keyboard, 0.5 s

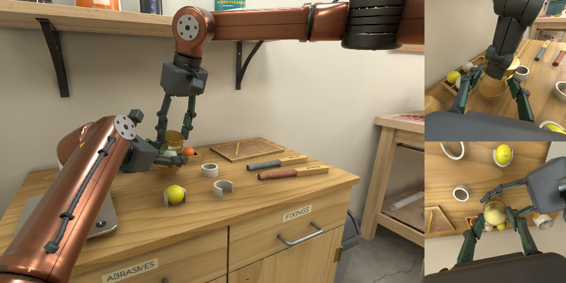R -103 165 610, -24 94 24, -77 -4 -64, 59. L -115 231 633, 45 34 83, 77 34 -55, 67. Camera 303, 0 29 96, 100 0 0

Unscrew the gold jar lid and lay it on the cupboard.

R> d13 r9 s3 k1 e3 x9 L> x9
